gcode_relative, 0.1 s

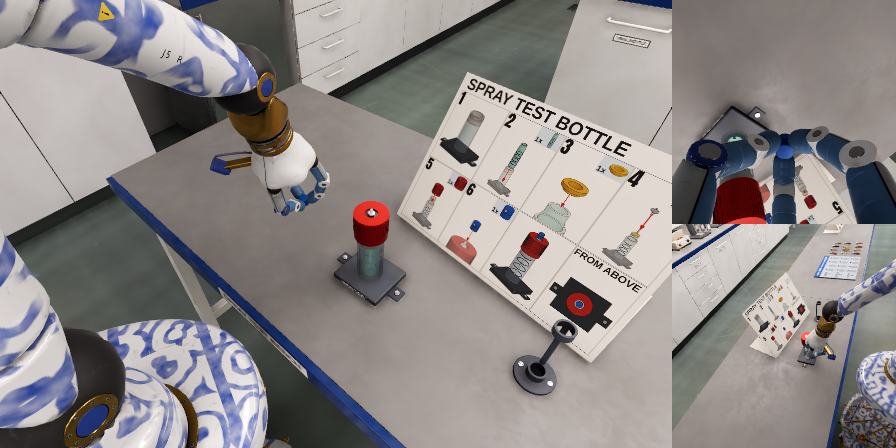R 399 204 161, 27 18 -94, 79 52 33, 9, tips 0 -12 146, 11 6 146, -11 6 146. Base. Camera 223 -264 593, 32 63 -71, 87 -49 -4

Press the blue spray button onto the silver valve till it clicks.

G91 G1 X12.2 Y-15.2 Z13.3 A-3.4 B1.9 C6.4 S0.0
